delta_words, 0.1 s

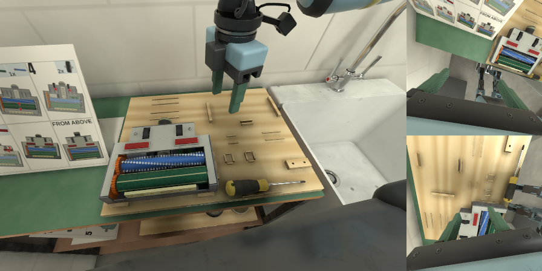R 48 221 278, -2 100 -1, 45 0 -89, 60. L -320 100 94, 0 100 0, 98 0 21, 110. Base. Head -12 52. Camera 411, 0 79 62, 100 0 0

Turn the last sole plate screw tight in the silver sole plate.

R right 33 up 8 tipaway 0 L right 0 B500500500
